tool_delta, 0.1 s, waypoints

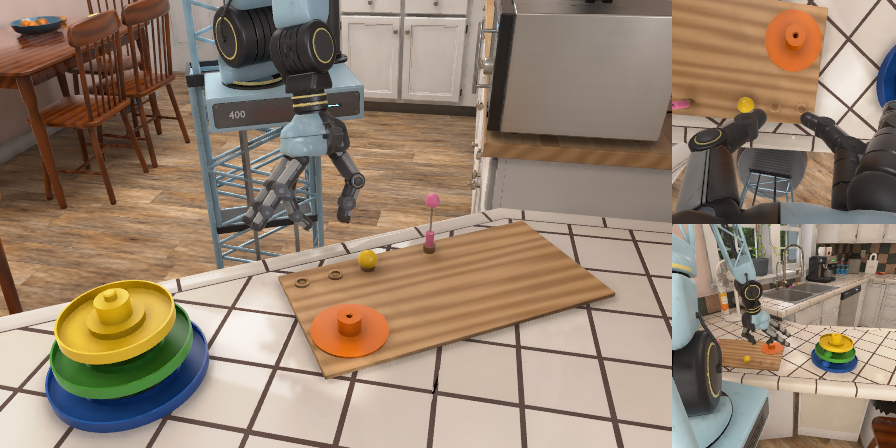R -32 493 853, 9 95 -31, -92 -3 -38, 46, tips 0 -36 176, 30 124 157, 0 33 178, -30 125 157. Camera 1455, -1 51 86, 100 2 0

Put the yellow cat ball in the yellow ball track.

R497441525504500493501t500500500i500500500m500498500r500500500
